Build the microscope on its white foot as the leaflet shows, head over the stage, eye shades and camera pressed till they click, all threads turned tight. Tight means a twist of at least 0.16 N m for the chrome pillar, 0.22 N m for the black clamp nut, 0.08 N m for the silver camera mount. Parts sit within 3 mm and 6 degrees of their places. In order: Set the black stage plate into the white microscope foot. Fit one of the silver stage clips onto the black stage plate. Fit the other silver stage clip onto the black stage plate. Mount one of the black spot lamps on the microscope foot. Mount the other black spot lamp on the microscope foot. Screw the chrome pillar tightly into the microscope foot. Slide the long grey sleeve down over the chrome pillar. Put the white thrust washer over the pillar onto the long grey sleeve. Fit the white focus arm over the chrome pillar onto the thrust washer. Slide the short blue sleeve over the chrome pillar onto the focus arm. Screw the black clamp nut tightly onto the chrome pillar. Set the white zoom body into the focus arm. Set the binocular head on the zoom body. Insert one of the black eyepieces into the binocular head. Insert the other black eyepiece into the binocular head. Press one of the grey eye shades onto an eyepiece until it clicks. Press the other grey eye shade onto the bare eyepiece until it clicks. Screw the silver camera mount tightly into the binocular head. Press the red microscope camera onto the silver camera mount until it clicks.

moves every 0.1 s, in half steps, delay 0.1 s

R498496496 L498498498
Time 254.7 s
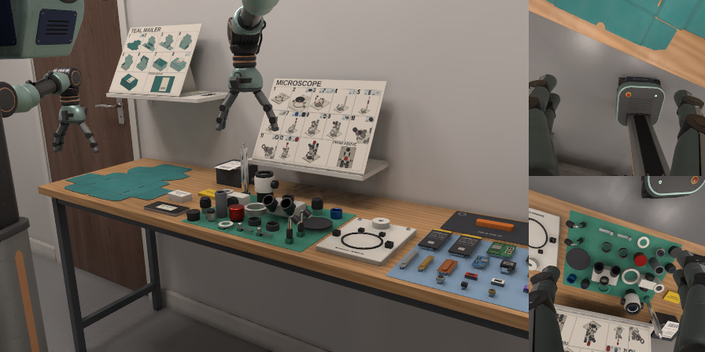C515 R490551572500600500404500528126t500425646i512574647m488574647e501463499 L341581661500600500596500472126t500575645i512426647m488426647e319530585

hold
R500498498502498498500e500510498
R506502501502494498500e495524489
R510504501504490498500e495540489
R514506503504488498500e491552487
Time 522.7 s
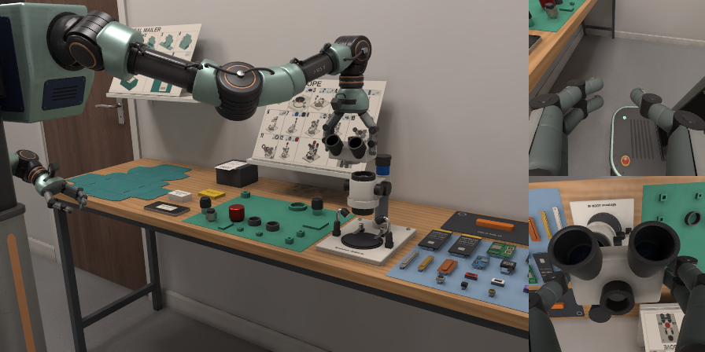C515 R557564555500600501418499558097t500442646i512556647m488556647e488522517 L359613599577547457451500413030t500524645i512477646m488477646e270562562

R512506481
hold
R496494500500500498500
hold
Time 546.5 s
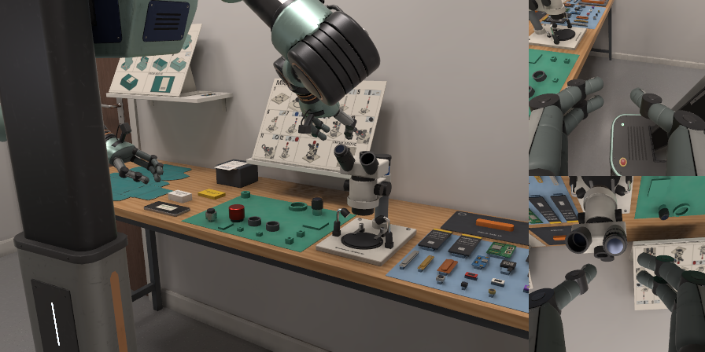C515 R544551539541569559418499558046t500468646i512531646m488531647e527504426 L430577551578547458452501412030t500524645i512477646m488477646e342527513

B550514500
B549514500
B540511500
B525506500
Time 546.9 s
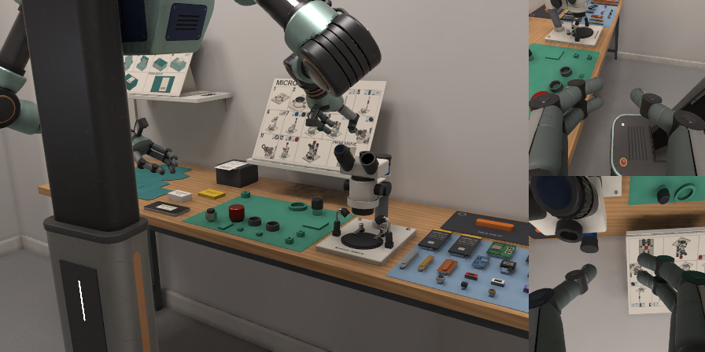C515 R549552563541570558419500558046t500468646i512531646m488531647e532504446 L436578574577547457452500412030t500524645i512477646m488477646e347527533

hold
hold
hold
hold
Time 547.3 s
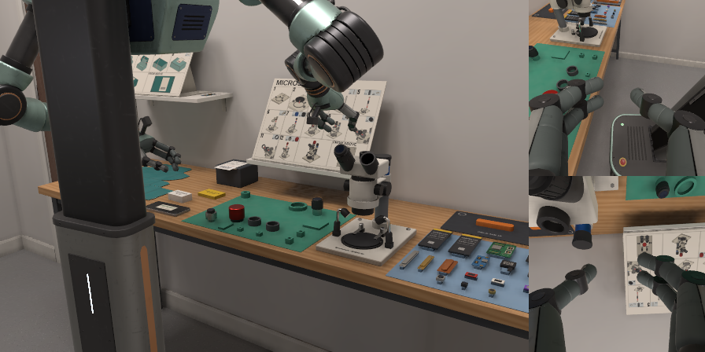C515 R550552564541570558418500558046t500468646i512531646m488531647e534503452 L436578576577547457451500413030t500524645i512477646m488477646e348527539

hold
hold
hold
hold
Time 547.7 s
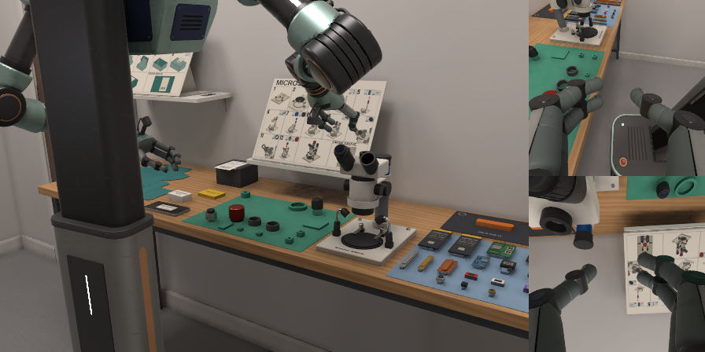C515 R550552565541570558418500558046t500468646i512531646m488531647e534504452 L436578577577547457452500412030t500524645i512477646m488477646e348527539

hold
hold
R497510508496500502500
R498522522491500505500
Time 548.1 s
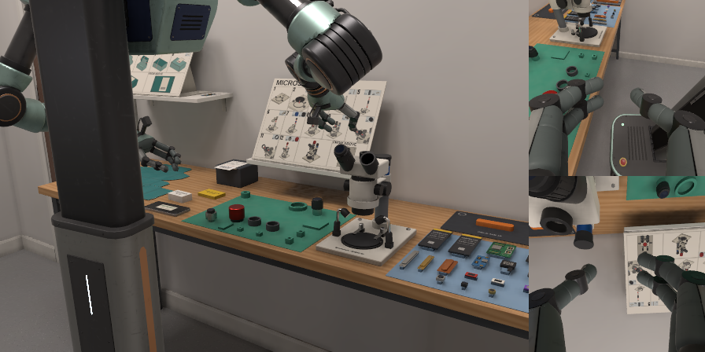C515 R550552565541570558418500558046t500468646i512531646m488531647e534504452 L436578576577547457452500413030t500524645i512477646m488477646e348527539

R495532536487502509500
R492540543485500511500
R487552551481500514500
R487562557476500516500
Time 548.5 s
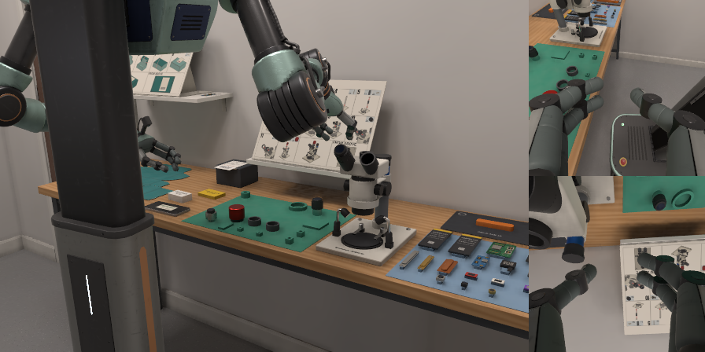C515 R549560572536578551419500558046t500468646i512531646m488531647e515525463 L436578577577547457452500412030t500524645i512477646m488477646e348527539

R486570567474500518500
R485574571474500520500
R485576571472500519500
R487574569472500519500
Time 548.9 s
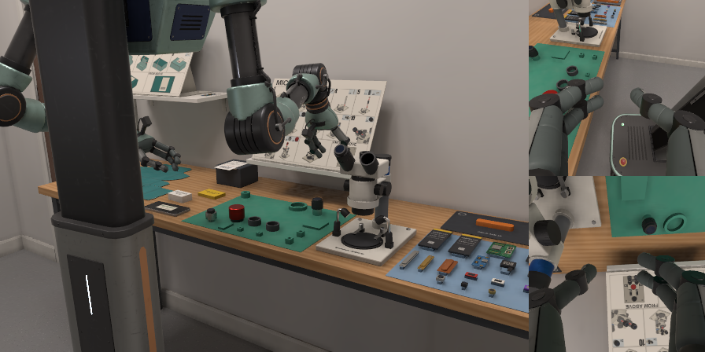C515 R546575586525590535419499558046t500468646i512531646m488531647e498540492 L436578577577547457452500412030t500524645i512477646m488477646e348527539

R485574569472500519500
R488570565474500518500
R488568561476500516500
R489562555478500516500
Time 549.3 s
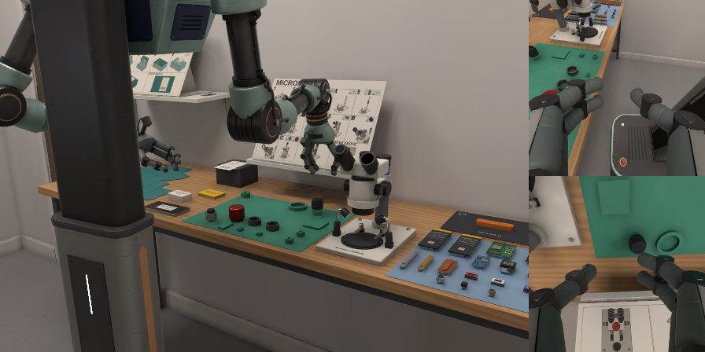C515 R543591600512598517419500558046t500468646i512531646m488531647e497539518 L436578577577547457452500412030t500524645i512477646m488477646e348527539

R489558549481500514500
R492552539483500512500
R493546527487500509500
R494538518493500505500
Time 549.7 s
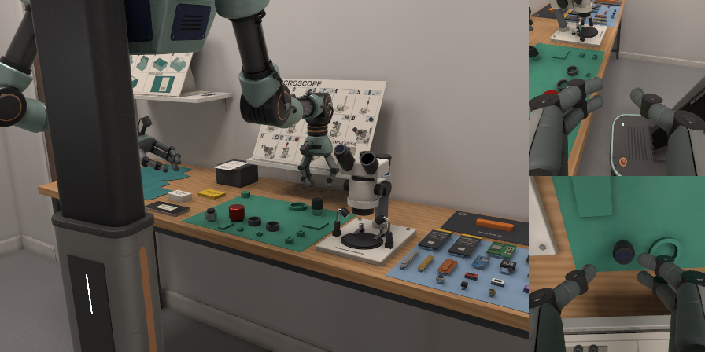C515 R541603610502600502419500558046t500468646i512531646m488531647e503533537 L436578577577547457452500412030t500524645i512477646m488477646e348527539

R495524508
hold
R500500498500500500500
hold
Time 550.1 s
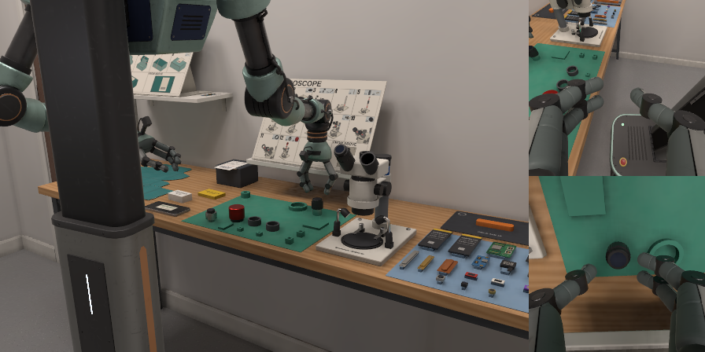C515 R540608612500600500419500558046t500468646i512531646m488531647e505530543 L436578577577547457452500412030t500524645i512477646m488477646e348527539

hold
R500498498
hold
R500498496
R501496494
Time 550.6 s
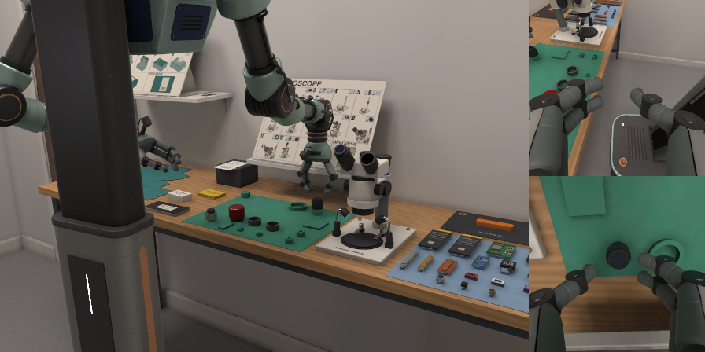C515 R540608612500600500419500558046t500468646i512531646m488531647e506530543 L436578577577547457452500413030t500524645i512477646m488477646e348527539

hold
R500498498
hold
hold
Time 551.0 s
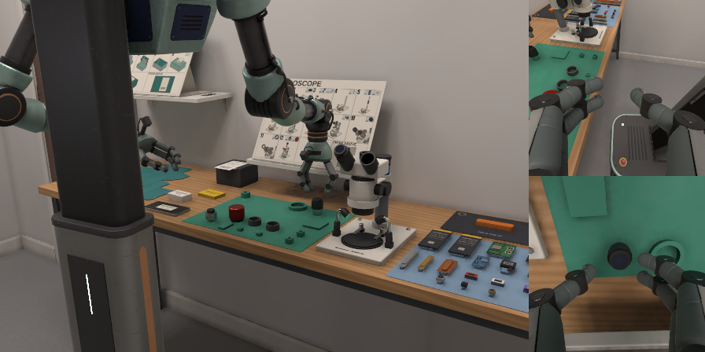C515 R540608612500600500419500558046t500468646i512531646m488531647e506530542 L436578577577547457452500412030t500524645i512477646m488477646e348527539

R498512500
R496528502
R496540500
R498542500502502500500
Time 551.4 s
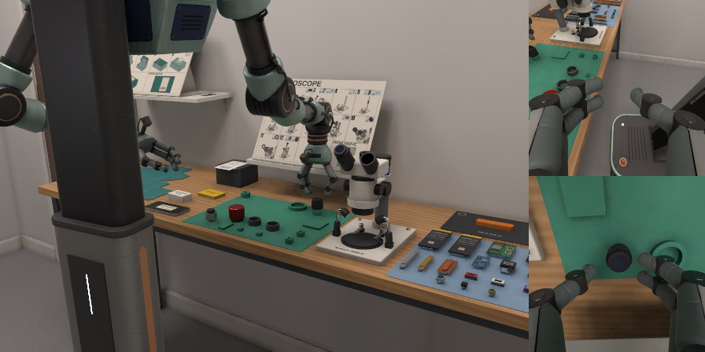C515 R540611612500600500419500558046t500468646i512531646m488531647e506529544 L436578577577547457452500412030t500524645i512477646m488477646e348527539

R500538500
R500530498
R500516498500500500500
hold
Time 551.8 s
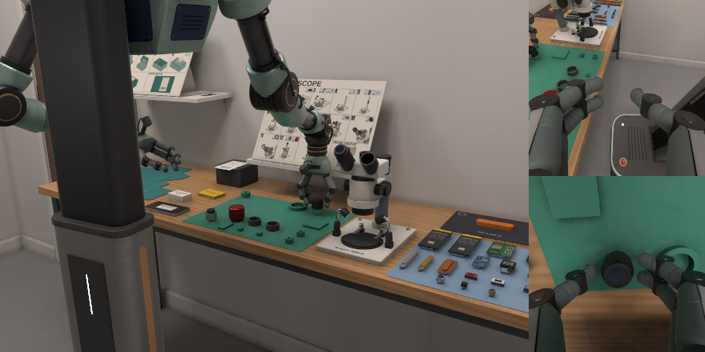C515 R540619612500600500419500559046t500468646i512531646m488531647e508526547 L436578577577547457452500412030t500524645i512477646m488477646e348527539

hold
hold
Rt500504500i500496500m500495500
Rt500505500i500495500
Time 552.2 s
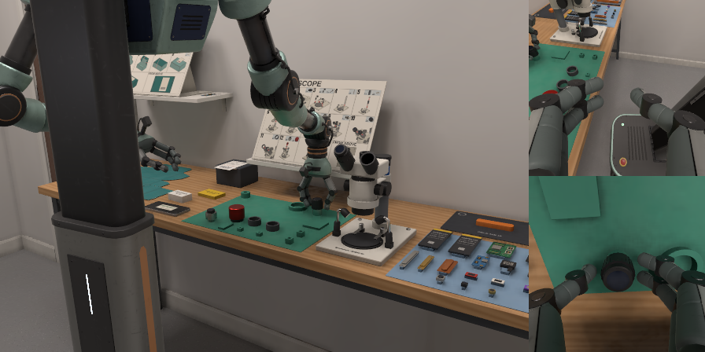C515 R540620612500600500419500559046t500468646i512531646m488531647e509526548 L436578577577547457452500412030t500524645i512477646m488477646e348527539

Rt500505500m500494500
Rt500505500i500495500m500494500
Rt500505500i500495500m500494500
Rt500505500m500494500
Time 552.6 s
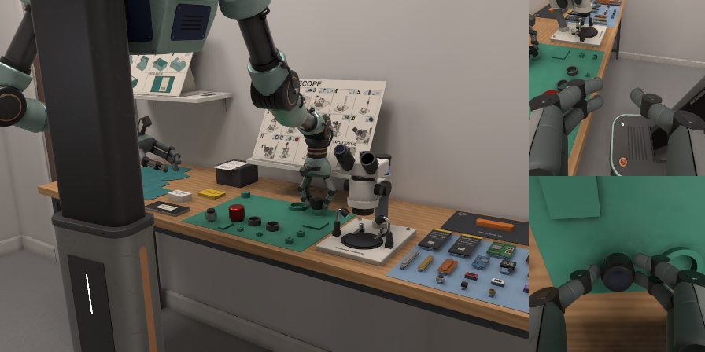C515 R540620612500600500419500559033t500474646i512525646m488524647e509526548 L436578577577547457452500412030t500524645i512477646m488477646e348527539

Rt500505500i500495500m500494500
Rt500500499i500495500m500499500
Rt500504499i500498500m500497499
Rt500511496i500495498m500492497
Rt500517495i500491497m500488496
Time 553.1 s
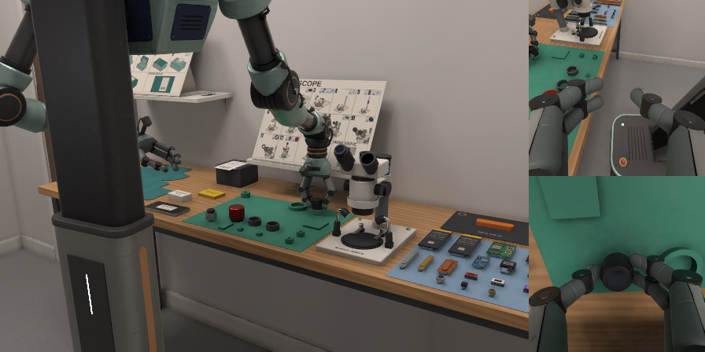C515 R540620612500600500419500559029t500476646i512522647m488521647e509526548 L436578577577547457452500412030t500524645i512477646m488477646e348527539

Rt500513496i500492497m500491497
Rm500490497
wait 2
R501480494
R503460490
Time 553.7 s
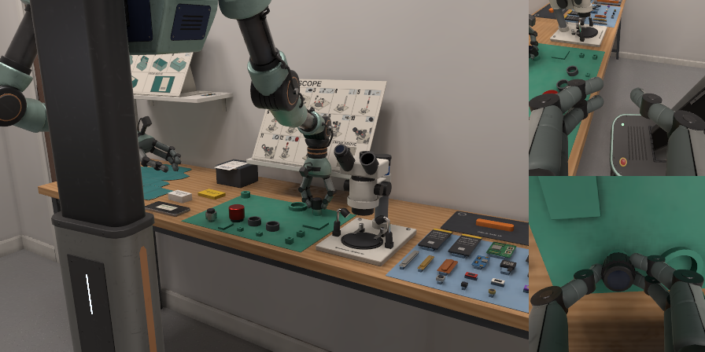C515 R540620612500600500419500559026t500478645i512522646m488521647e509526548 L436578577577547457452500412030t500524645i512477646m488477646e348527539

R506436482500500502500
R508420477t500512496i500491498
R511414469502500498500t500514495i500490497m500488496
R511418465507500495500t500516494i500488496m500487495
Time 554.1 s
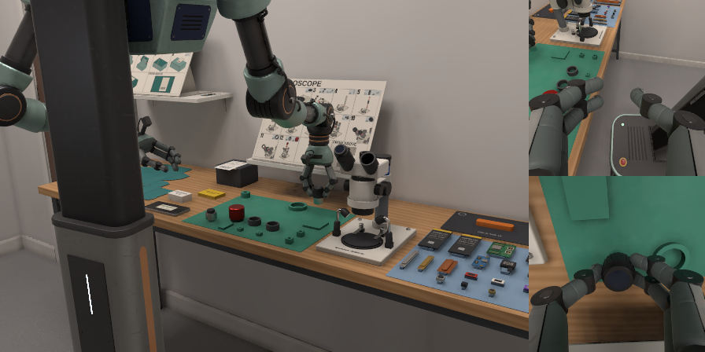C515 R541608610499600500419499559026t500478645i512522646m488521647e506531540 L436578577577547457452500413030t500524645i512477646m488477646e348527539

R514424459511500491500m500486495
R517426451515500487500
R519428446522500484500m500487496
R524428442524500480500
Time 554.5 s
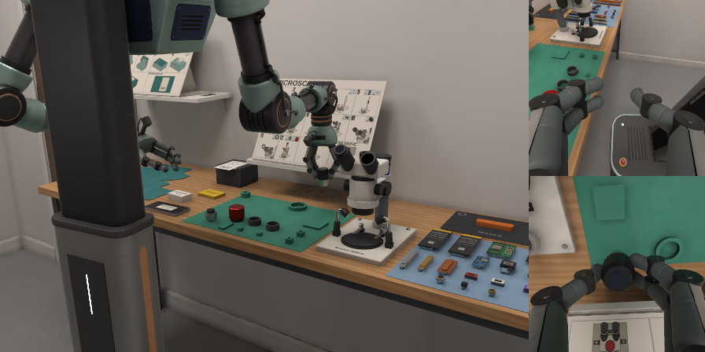C515 R544592602506600508419500559026t500478645i512521646m488520647e502537527 L436578577577547457452500413030t500524645i512477646m488477646e348527539

R530426443526500478500
R537420445528500477500
R541420452530500479500
R543420454530500479500
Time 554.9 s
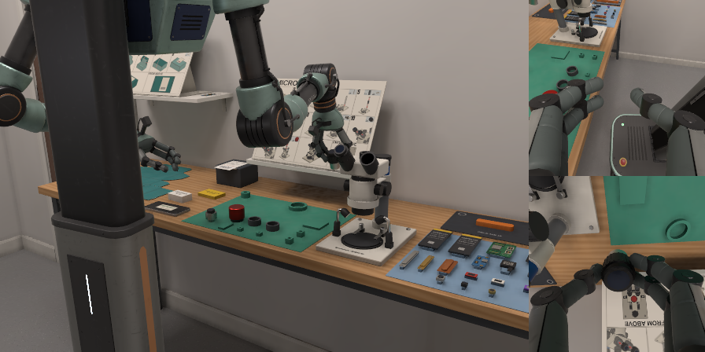C515 R550576590521594527419501559026t500478645i512521646m488520647e504540506 L436578577577547457452500413030t500524645i512477646m488477646e348527539

R545420454530500479500
R542424458528500479500
R538430463526498480500
R533438469524498482500
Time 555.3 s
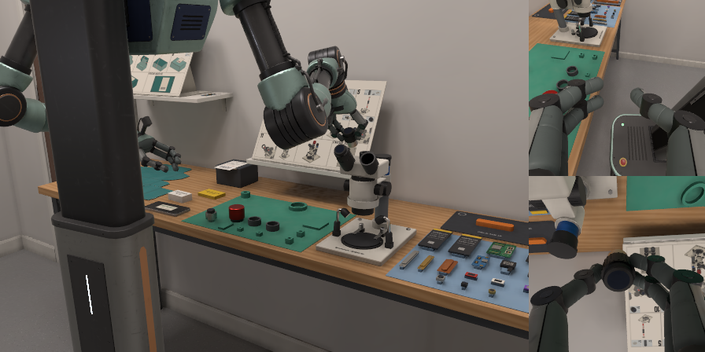C515 R560559581535582546419501559026t500478645i512521646m488520647e520531481 L436578577577547457452500413030t500524645i512477646m488477646e348527539

R524452476519500488500
R516466483513500491500
R507482493507500495500
hold
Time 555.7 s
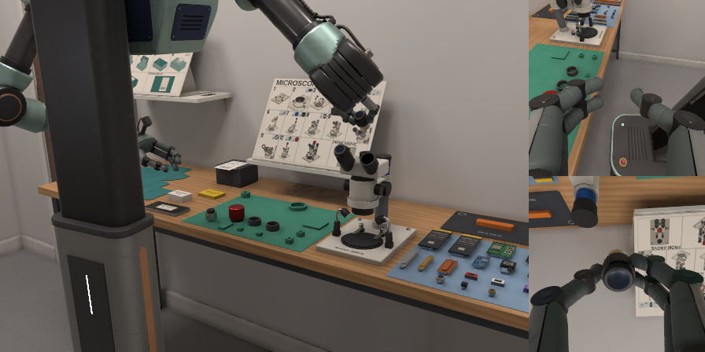C515 R566549576542571557419501559026t500478645i512521646m488520647e539511464 L437578577577547457452500413030t500524645i512477646m488477646e348527539

hold
R498498498500500500500
R500498498
hold
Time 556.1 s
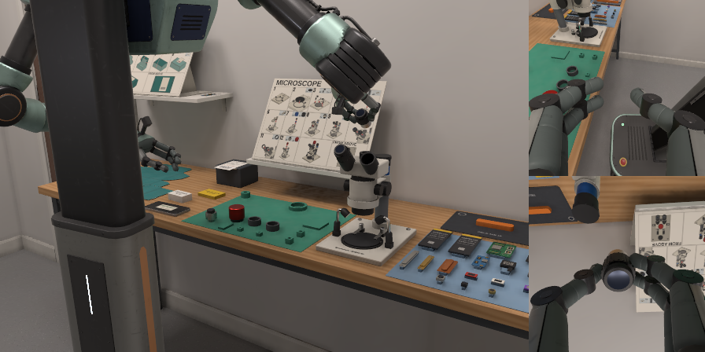C515 R566548576542570557419501559026t500478645i512521646m488520647e540509463 L436578577577547457452500412030t500524645i512477646m488477646e348527539

hold
hold
hold
R496498502
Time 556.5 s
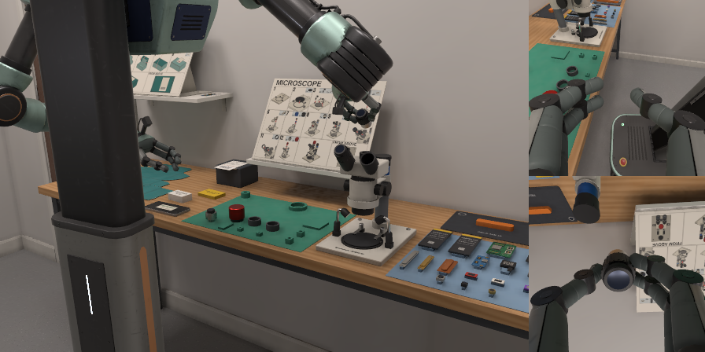C515 R566548576542570557419501559026t500478645i512521646m488520647e541508463 L436578577577547457452500412030t500524645i512477646m488477646e348527539

hold
hold
hold
B497499500
B487497500
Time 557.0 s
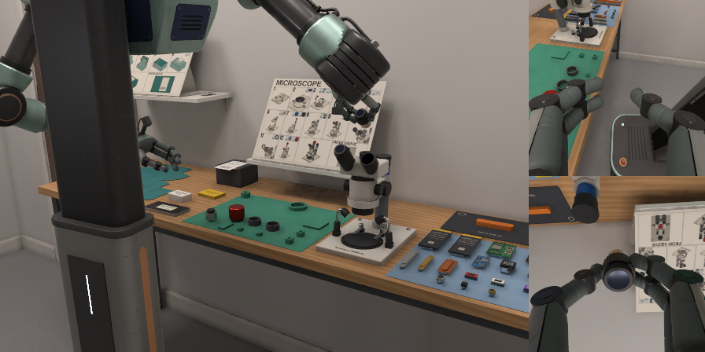C515 R566548576542570557419501559026t500478645i512521646m488520647e540509464 L436578577577547457452500412030t500524645i512477646m488477646e348527539

B472493500
B458490500
B448487500
B442486500
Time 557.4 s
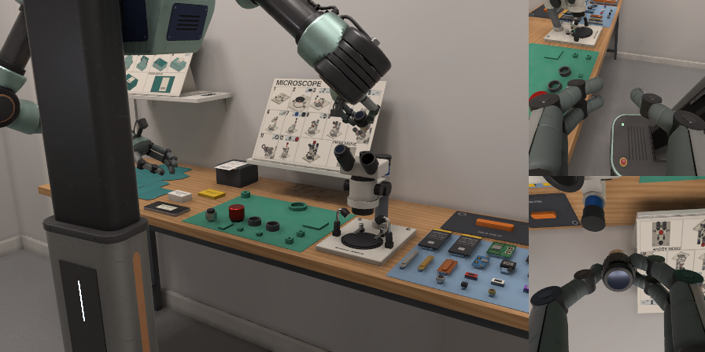C515 R564549569542571557419501559026t500478645i512521646m488520647e538509453 L434578568577547457451500413030t500524645i512477646m488477646e345527529

Rt500514496i500490497m500489497 B441486500
Rt500512496i500491497m500490497 B443487499
Rt500511496 B452488499
B464491500
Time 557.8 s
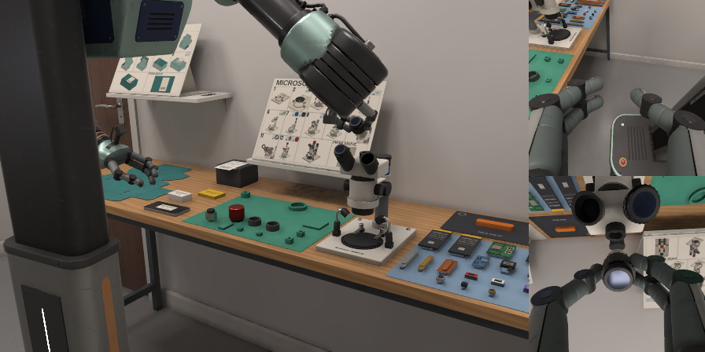C515 R557548541542570558419501559026t500478645i512521646m488521647e530509429 L427578542577547457452501413030t500524645i512477646m488477646e339527505

B478494500
Rt500513496i500490497m500489497 B491498500
Rt500515495i500489497m500488496
Rt500516494i500488496m500487496
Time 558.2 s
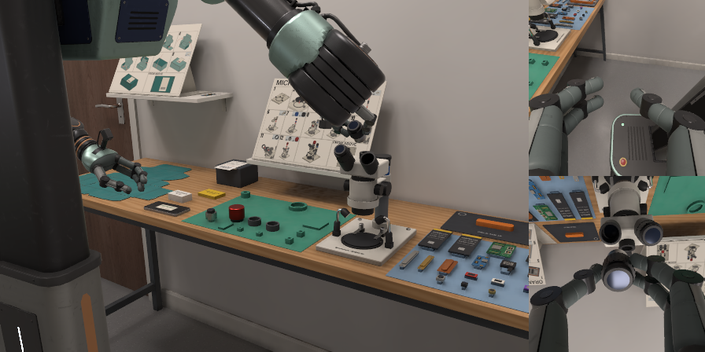C515 R554548529542570558419500559026t500478645i512521646m488521647e527510418 L424577530577547458452501413030t500524645i512477646m488477646e336527494

Rt500511496i500492497m500491497
hold
hold
R502516484 B500500500
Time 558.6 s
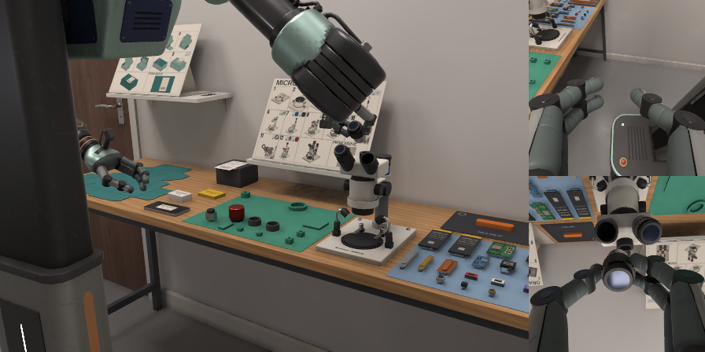C515 R554548532542570557419501559026t500478645i512521646m488521647e528509419 L425578533577547457451500413030t500524645i512477646m488477646e336527494

R508536483
R510544483502500502500
R507538485
R503522488
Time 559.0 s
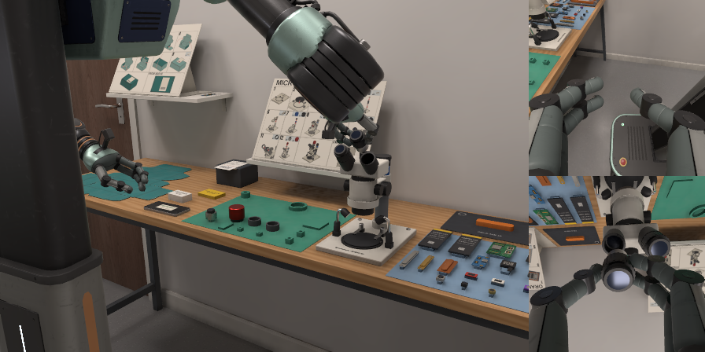C515 R555554529542570558419500559026t500478645i512522646m488521647e527508416 L424578532577547457451500413030t500524645i512477646m488477646e336527494

hold
hold
hold
R507506513
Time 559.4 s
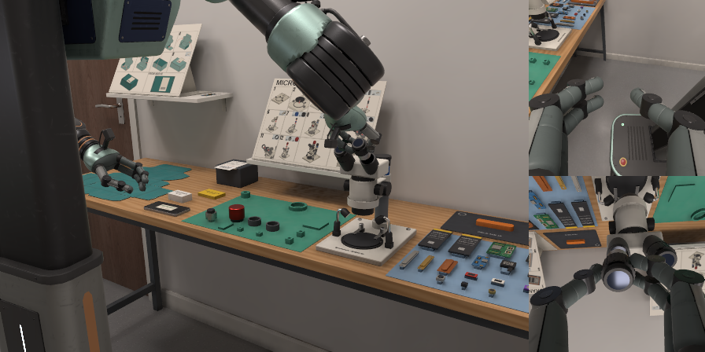C515 R556557527542570558419499559026t500478645i512522646m488521647e526507415 L424578532577547457451500413030t500524645i512477646m488477646e336527494

R514512521502500498500
R512514521
R507510515
R505510511
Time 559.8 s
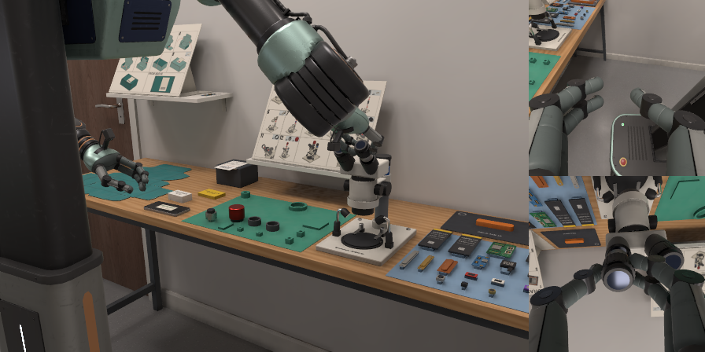C515 R558560531542569559419499559026t500478645i512522646m488521647e521514418 L424578532577547457451500413030t500524645i512477646m488477646e336527494

R507512511
R509516513
R509516515
R505510509
